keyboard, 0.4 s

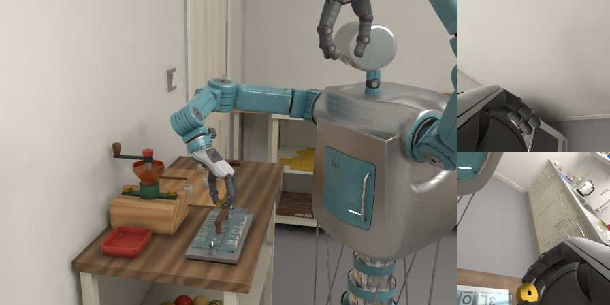R -15 467 1072, 1 100 0, 71 -1 -71, 19, tips 14 30 124, 24 64 126, 6 64 125. L 193 65 778, 0 100 0, 88 0 47, 45, tips 15 -17 124, 21 -77 125, 4 -77 125. Base. Camera 1471, 0 30 95, 100 -1 0

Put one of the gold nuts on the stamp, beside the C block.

R> a25 f64 s25 q7 x15
